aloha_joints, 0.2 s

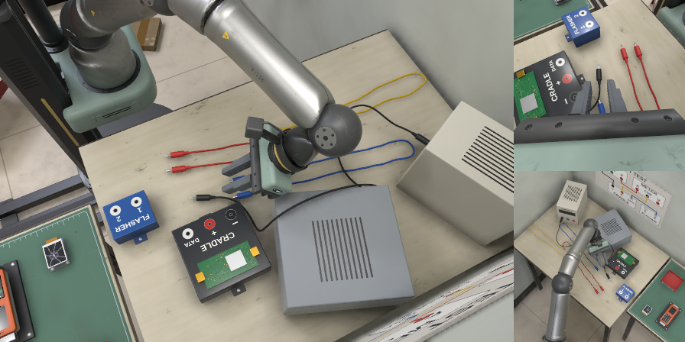R joints 56 44 -17 60 -22 108 -51, 172 -524 80, -66 27 -70, 37 93 0, 23. Torso joints 278. Base. Camera 80 -816 757, 19 38 -90, 91 -42 1
[0.978, 0.770, -0.291, 1.039, -0.391, 1.888, -0.885, 0.21, 0.278, 0.000, 0.000, 0.000]

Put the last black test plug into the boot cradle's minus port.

[0.979, 0.761, -0.292, 1.081, -0.392, 1.853, -0.876, 0.21, 0.279, 0.000, 0.000, 0.000]
